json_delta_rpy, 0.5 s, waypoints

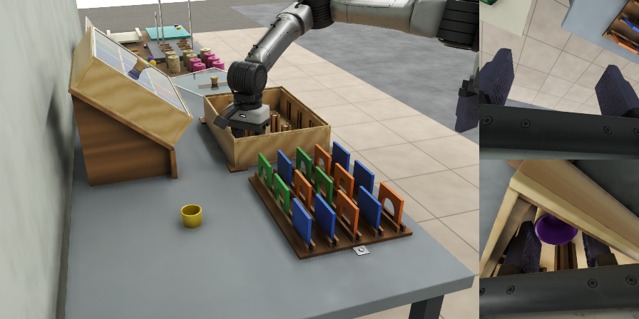R 450 -490 836, -1 0 -100, 50 -87 0, 48. L 436 107 1082, 0 0 -100, 0 -100 0, 94. Base. Camera 1001 388 1330, -45 -76 -46, -85 52 -2

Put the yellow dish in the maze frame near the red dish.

{"right": {"position": {"x": 11.4, "y": 9.0, "z": 77.8}, "rotation": {"roll": -0.1, "pitch": -0.2, "yaw": 0.5}, "grip": 0.61}, "base": {"forward": -0.1, "left": 0.1, "turn_left": 0.0}}
